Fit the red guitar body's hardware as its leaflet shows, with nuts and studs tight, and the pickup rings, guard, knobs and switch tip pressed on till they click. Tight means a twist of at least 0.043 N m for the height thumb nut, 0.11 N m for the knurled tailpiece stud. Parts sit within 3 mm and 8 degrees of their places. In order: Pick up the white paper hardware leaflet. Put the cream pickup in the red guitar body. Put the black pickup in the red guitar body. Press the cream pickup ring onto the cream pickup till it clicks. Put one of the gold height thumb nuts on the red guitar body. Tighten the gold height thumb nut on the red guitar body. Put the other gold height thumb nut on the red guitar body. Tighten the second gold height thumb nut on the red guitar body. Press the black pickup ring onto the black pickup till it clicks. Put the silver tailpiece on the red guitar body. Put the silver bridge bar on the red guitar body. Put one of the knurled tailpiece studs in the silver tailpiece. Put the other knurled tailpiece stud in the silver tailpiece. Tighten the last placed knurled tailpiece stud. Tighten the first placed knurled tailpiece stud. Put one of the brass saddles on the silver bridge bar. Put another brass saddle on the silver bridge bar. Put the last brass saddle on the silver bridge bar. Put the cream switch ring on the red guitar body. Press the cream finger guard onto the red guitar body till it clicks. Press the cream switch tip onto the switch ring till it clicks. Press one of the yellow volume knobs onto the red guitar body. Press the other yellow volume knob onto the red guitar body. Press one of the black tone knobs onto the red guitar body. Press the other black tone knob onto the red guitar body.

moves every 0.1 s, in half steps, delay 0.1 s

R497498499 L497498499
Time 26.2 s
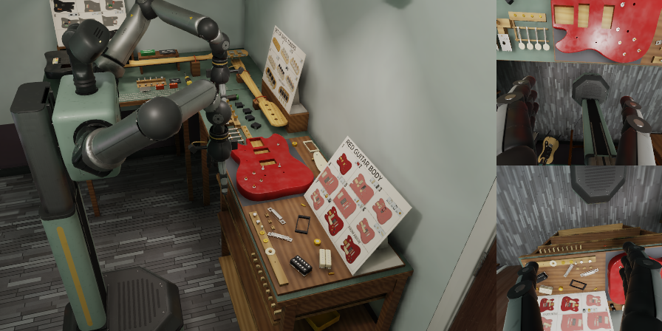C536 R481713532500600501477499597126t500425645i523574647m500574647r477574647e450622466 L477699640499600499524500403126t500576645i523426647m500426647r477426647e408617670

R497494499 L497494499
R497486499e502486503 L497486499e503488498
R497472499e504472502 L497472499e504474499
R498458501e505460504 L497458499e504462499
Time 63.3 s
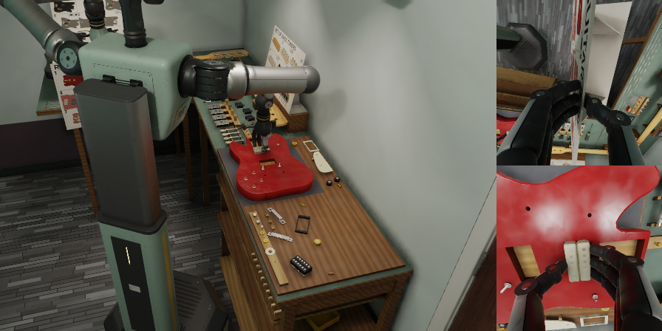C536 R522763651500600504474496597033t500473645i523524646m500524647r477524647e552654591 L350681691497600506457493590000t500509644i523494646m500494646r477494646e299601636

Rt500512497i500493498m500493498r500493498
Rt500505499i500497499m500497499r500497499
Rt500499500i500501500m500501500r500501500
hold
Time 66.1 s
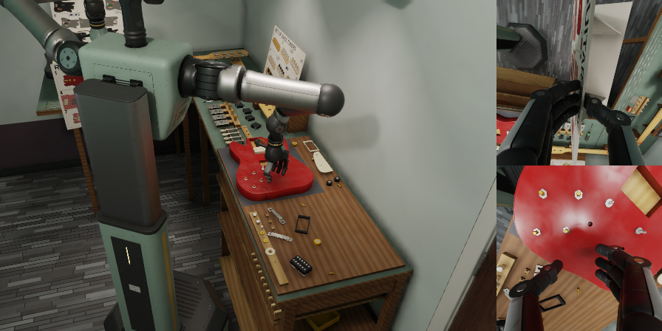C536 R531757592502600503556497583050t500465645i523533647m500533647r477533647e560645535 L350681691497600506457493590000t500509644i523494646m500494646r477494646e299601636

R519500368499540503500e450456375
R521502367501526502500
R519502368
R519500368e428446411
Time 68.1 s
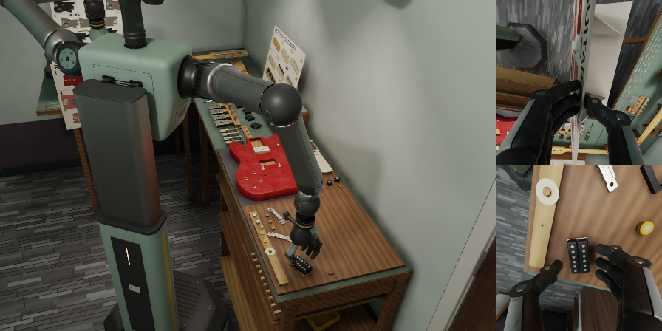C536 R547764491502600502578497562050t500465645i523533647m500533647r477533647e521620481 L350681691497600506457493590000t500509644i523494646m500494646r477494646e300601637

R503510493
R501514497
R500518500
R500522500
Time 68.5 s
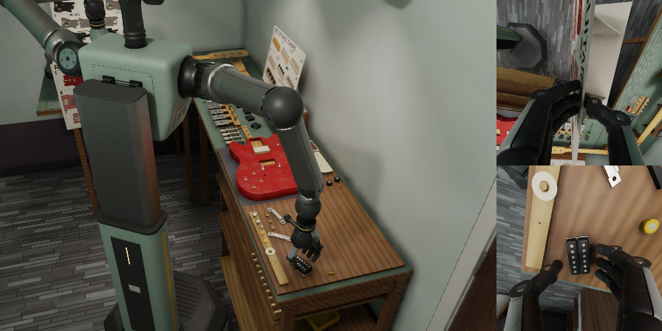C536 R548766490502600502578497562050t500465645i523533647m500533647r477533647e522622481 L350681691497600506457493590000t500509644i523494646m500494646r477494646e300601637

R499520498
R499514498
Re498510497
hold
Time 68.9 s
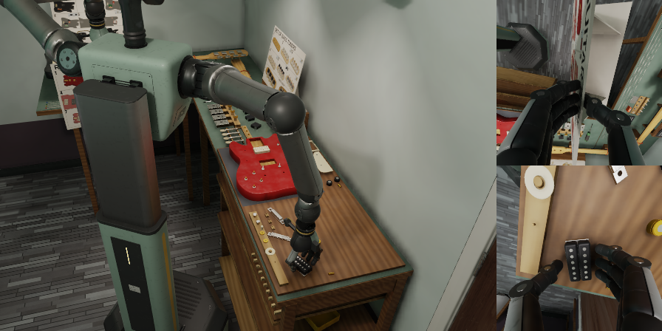C536 R548770490502600502578497562050t500465645i523533647m500533647r477533647e523626481 L350681691497600506457493590000t500509644i523494646m500494646r477494646e300601637

hold
R499500498
Rt500502500i500499500m500498500r500498500
Rt500505500i500495500m500495500r500495500
Rt500505500m500495500r500495500
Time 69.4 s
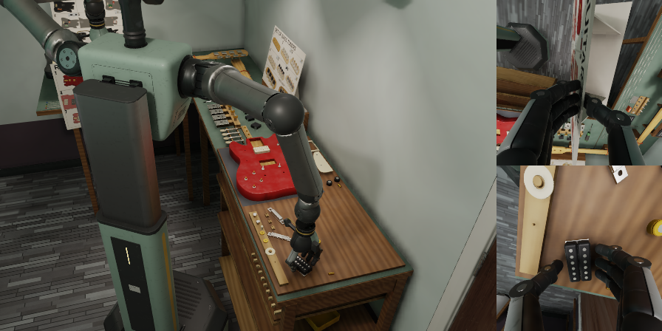C536 R548770490502600502578497562049t500466645i523533647m500532647r477532647e522626481 L350681691497600506457493590000t500509644i523494646m500494646r477494646e300601637

Rt500505500i500495500m500495500r500495500
Rt500505500i500495500m500495500r500494500
Rt500505500i500495500m500495500r500494500
Rt500506500i500495500m500495500r500498500
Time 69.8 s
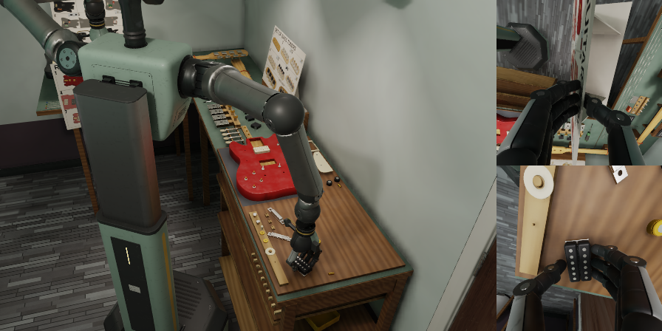C536 R548770490502600502578497562037t500471645i523526647m500526647r477526647e522626481 L350681691497600506457493590000t500509644i523494646m500494646r477494646e300601637

Rt500501500i500495500m500499500r500500499
Rt500505498i500498499m500497499r500496499
Rt500511496i500495498m500494498r500492498
Rt500517495i500493498m500491498r500490498
Rt500516495m500492498
Ri500493498
R499498498
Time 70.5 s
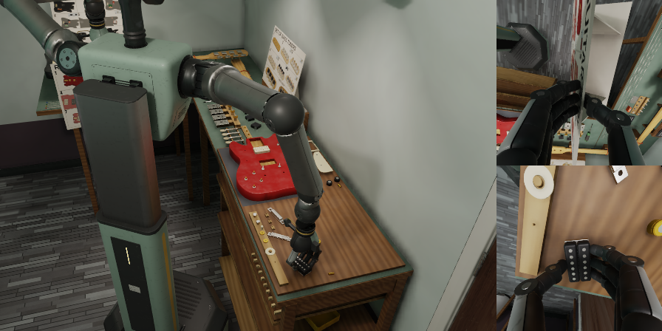C536 R548770490502600502578497562033t500473645i523524646m500524647r477524647e522626481 L350681691497600506457493590000t500509644i523494646m500494646r477494646e300601637

R499496498
R500492500
R500486500
R499480498
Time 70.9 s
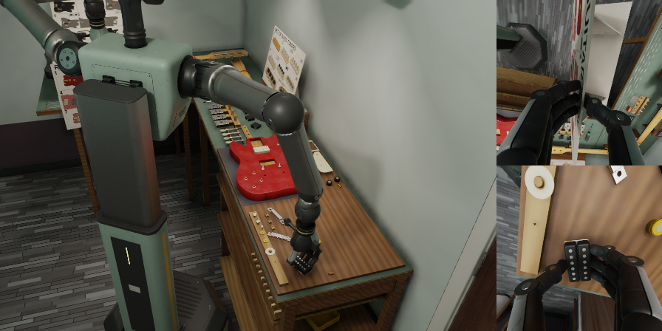C536 R548770490502600502578497562033t500473645i523524646m500524647r477524647e522626481 L350681691497600506457493590000t500509644i523494646m500494646r477494646e300601637

R499470498
R498436501
R496406512500498500500
R491416549500488500500e501416531
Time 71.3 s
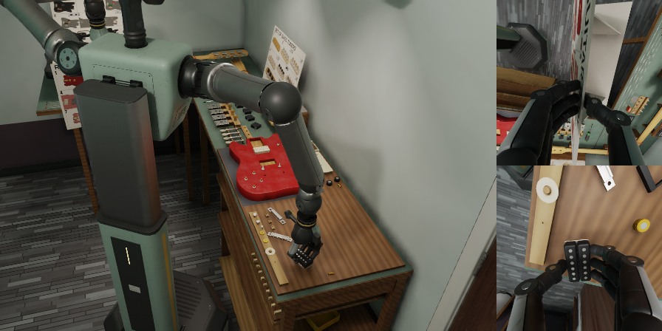C536 R548759491502600502578497562033t500473645i523524646m500524647r477524647e520619481 L351681690497600506457493590000t500509644i523494646m500494646r477494646e300601637

R486448593500476500500e530448542
R485478620500470500500e541480538
R484492622500470500500e540506529
R484498622500470500500e547520529
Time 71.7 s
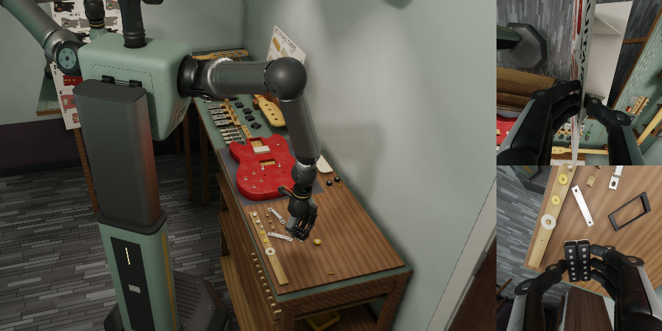C536 R545749511502600502566497575033t500473645i523524646m500524647r477524647e523606488 L350681691497600506457493590000t500509644i523494646m500494646r477494646e300601637

R484500622500470500500e555528533
R485500620500470500500e558536538
R483498621501470502500e559542543
R484498622501470502500e562550550
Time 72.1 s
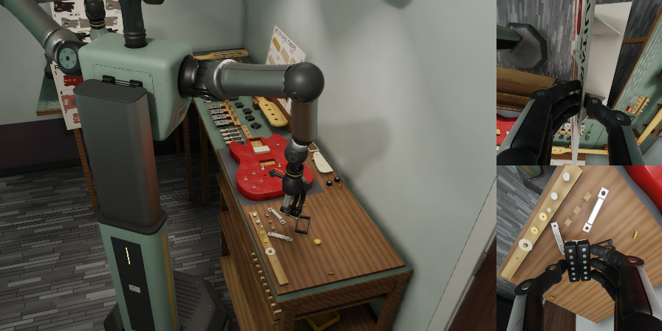C536 R542749538501600502548498588033t500473645i523524646m500524647r477524647e535612495 L350681691497600506457493590000t500509644i523494646m500494646r477494646e300601637

R484498622502470499500e563558559
R484498622502470499500e562566569
R485498620500472500500e560572580
R485498620500470500500
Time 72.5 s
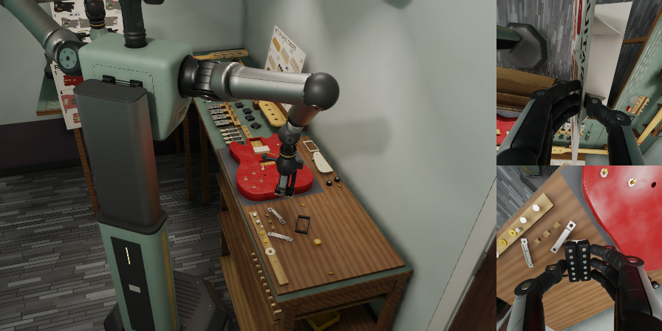C536 R539749566501600502527498596033t500473645i523524646m500524647r477524647e548624508 L350681691497600506457493590000t500509644i523494646m500494646r477494646e300601637

R484498622502470499500
R484498622501470497500
R486498624499470498500
R484498622500472500500e521560616
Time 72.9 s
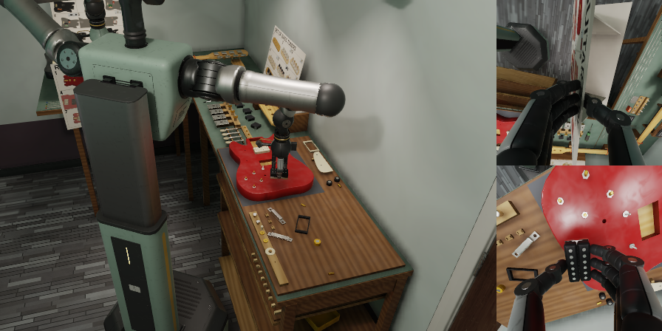C536 R536749593501600502504498600033t500473645i523524646m500524647r477524647e558641528 L350681691497600506457493590000t500509644i523494646m500494646r477494646e300601636

R483498621500470500500
R486500621502468499500
R483506616500466500500
R486524585500478500500
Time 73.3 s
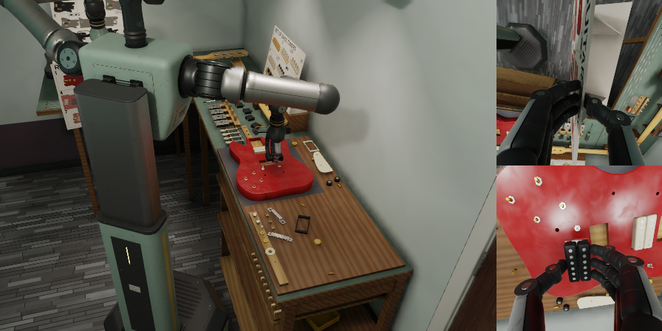C536 R532750620500600502481498598033t500473645i523524646m500524647r477524647e561652553 L350681691497600506457493590000t500509644i523494646m500494646r477494646e299601636

R491542549
R498534516
R500510500502500499500
hold
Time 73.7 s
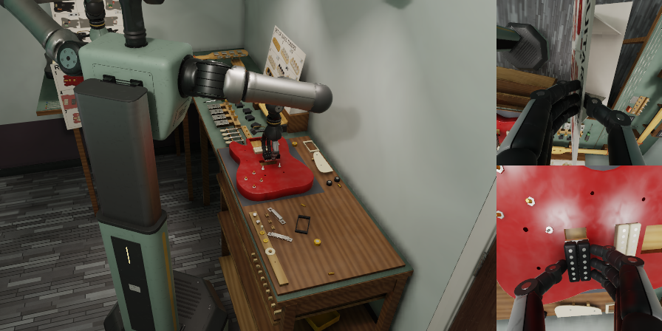C536 R531757630500600502474498597033t500473645i523524646m500524647r477524647e559659566 L350681691497600506457493590000t500509644i523494646m500494646r477494646e299601636

hold
hold
R496502498501500497500
R492504495502500496500
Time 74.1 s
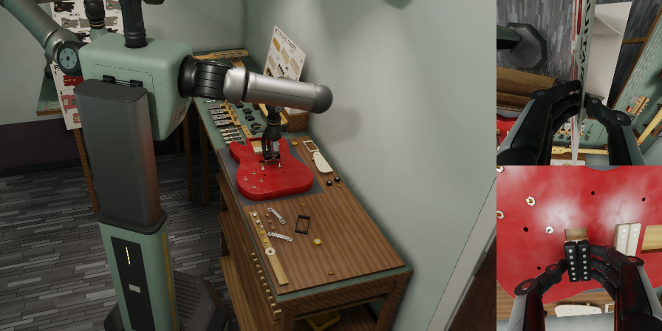C536 R531756630500600502474498597033t500473645i523524646m500524647r477524647e559659566 L350681691497600506457493590000t500509644i523494646m500494646r477494646e299601636

R490504495502500496500
R491504494501500494500
R491506494501500494500
R491506494504500495500
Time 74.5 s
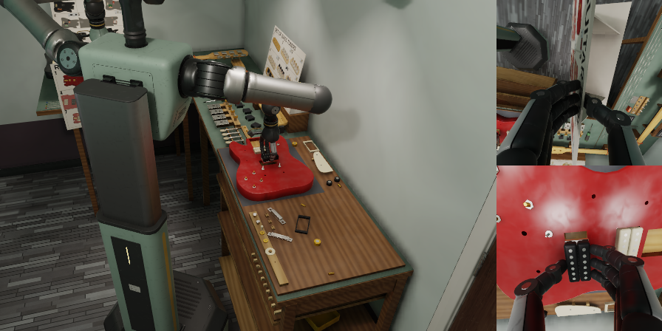C536 R529758629504600503474498596033t500473645i523524646m500524647r477524647e558660566 L350681691497600506457493590000t500509644i523494646m500494646r477494646e299601636

R491506494502500496500
R495506496
R496506498
R496502498
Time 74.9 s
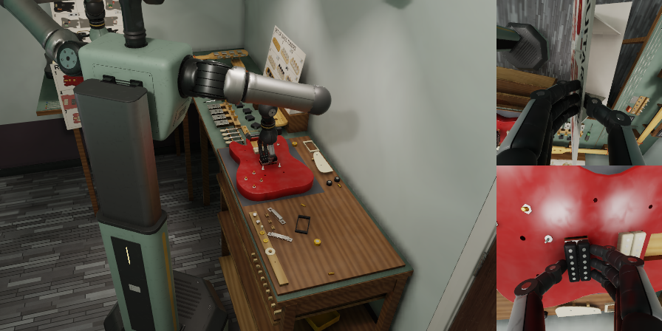C536 R528760629506600504474497596033t500473645i523524646m500524647r477524647e558661567 L350681691497600506457493590000t500509644i523494646m500494646r477494646e299601636

R496502498499500503500
R498504497498500508500
R501506497498500508500
R502508499499500506500
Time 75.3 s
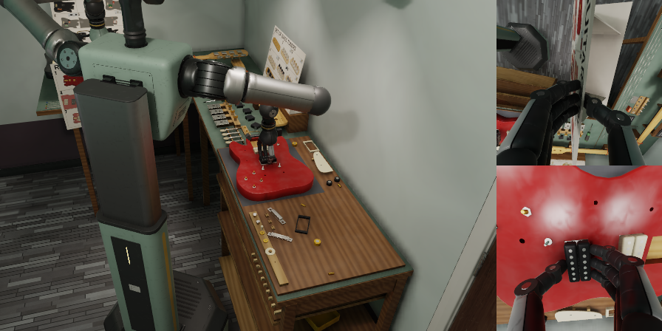C536 R527761629502600503474497597033t500473645i523524646m500524647r477524647e558661567 L350681691497600506457493590000t500509644i523494646m500494646r477494646e299601636

R502510499499500506500
R502510499
R501506497
R499498498
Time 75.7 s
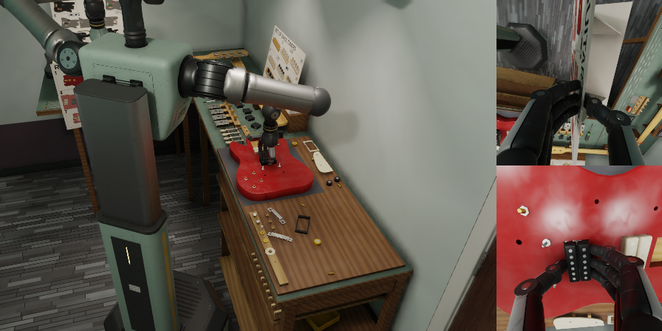C536 R528763629500600502474498597033t500473645i523524646m500524647r477524647e558662566 L350681691497600506457493590000t500509644i523494646m500494646r477494646e299601636

hold
hold
hold
hold
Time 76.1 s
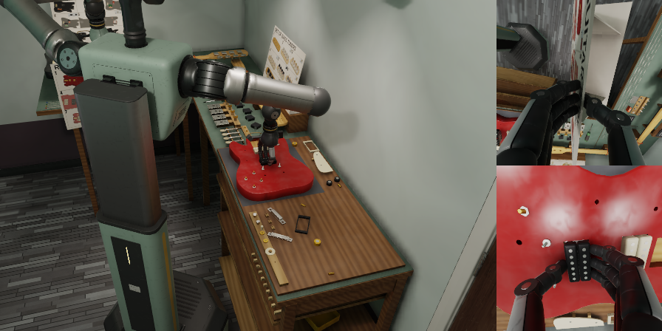C536 R527763629500600502474498597033t500474645i523524646m500524647r477524647e558662567 L350681691497600506457493590000t500509644i523494646m500494646r477494646e299601636

hold
Rt500513496r500492498
Rt500506498i500497499m500496499r500496499
Rt500499500i500501500m500501500r500501500
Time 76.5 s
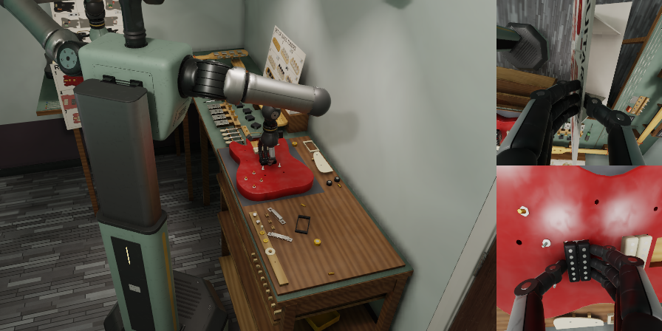C536 R527763629500600503474497597033t500473645i523524646m500524647r477524647e558662567 L350681691497600506457493590000t500509644i523494646m500494646r477494646e299601636

hold
Ri500501500m500501500r500501500
Rt500499500i500501500m500501500r500501500
Rt500498500i500502500m500502500r500502500
Rt500494500i500506500m500506500r500506500
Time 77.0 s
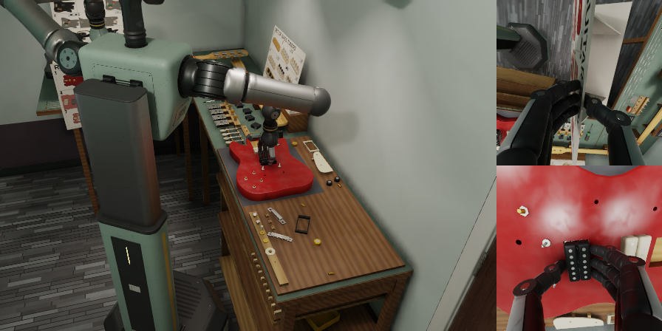C536 R527763629500600503474497597037t500471645i523526646m500526647r477526647e558662567 L350681691497600506457493590000t500509644i523494646m500494646r477494646e299601636

Rt500492500i500507500m500507500r500507500
hold
Rt500498500
hold
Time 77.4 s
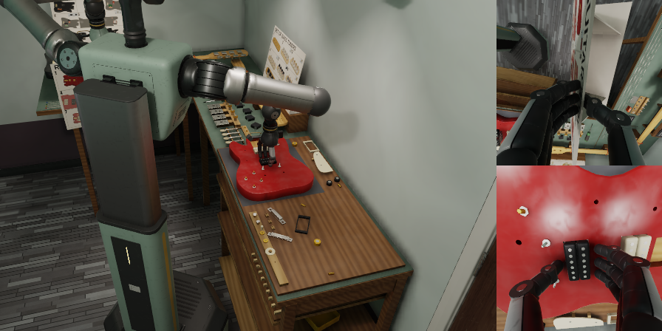C536 R527763629500600503474497597050t500465645i523532647m500532647r477532647e558662566 L350681691497600506457493590000t500509644i523494646m500494646r477494646e299601636

hold
R501494497
R501488497
R499476498
R499464498
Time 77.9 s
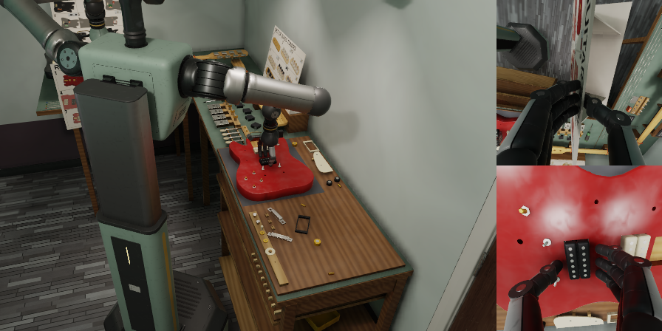C536 R528762629500600503474497597051t500465645i523533646m500533647r477533647e558662566 L350681691497600506457493590000t500509644i523494646m500494646r477494646e299601636

R501456497
R501454497
R501466497
R501484497
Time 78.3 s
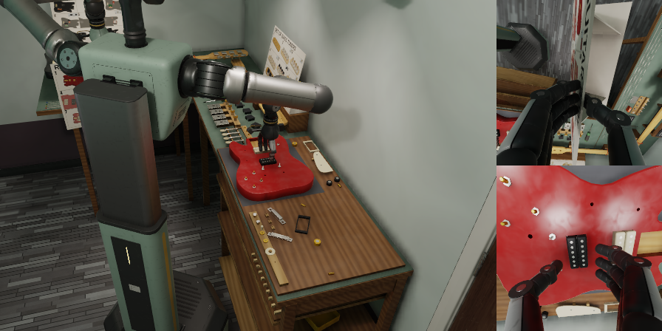C536 R527753629499600503474497597051t500465645i523533646m500533647r477533647e559658565 L350681691497600506457493590000t500509644i523494646m500494646r477494646e299601636

hold
hold
hold
hold
B504502500
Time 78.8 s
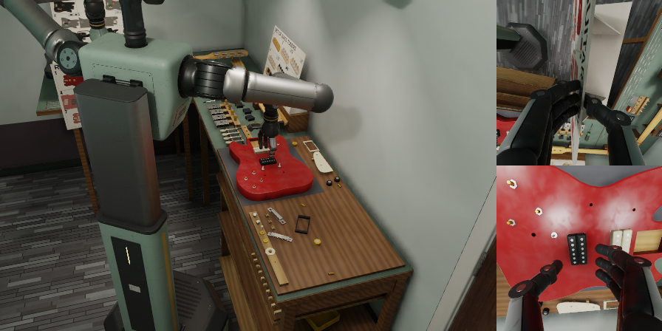C536 R527751629499600503474497597051t500465645i523533646m500533647r477533647e559658565 L350681691497600506457493590000t500509644i523494646m500494646r477494646e299601636

B512508499
B523516499
R497500507499498498500 B533522498
B541527498
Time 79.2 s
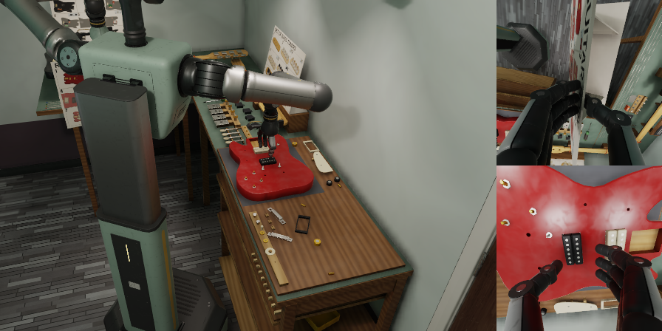C536 R527751631499600503474497597051t500465645i523533646m500533647r477533647e557658571 L350680693497600507458493590000t500509644i523494646m500494646r477494646e298601643

B548532497
B550534497
B552534497
B549532498
